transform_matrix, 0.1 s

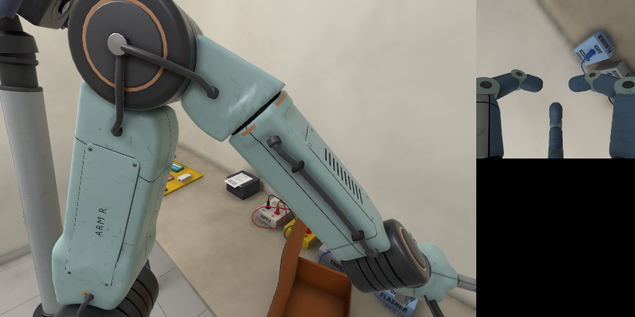R 431 -314 253, 78 -24 -58, -1 92 -39, 36, tips 0 -26 133, 23 13 133, -22 13 132. Base. Camera -32 -291 629, 61 67 -43, 74 -67 1
matrix: -0.625 -0.010 0.780 0.431 -0.308 0.922 -0.235 -0.314 -0.717 -0.387 -0.580 0.253; gripper: 0.036; thumb: 0.000 -0.026 0.133; index: 0.023 0.013 0.133; middle: -0.022 0.013 0.132
base: 0.000 0.000 0.000

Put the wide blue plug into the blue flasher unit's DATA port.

done
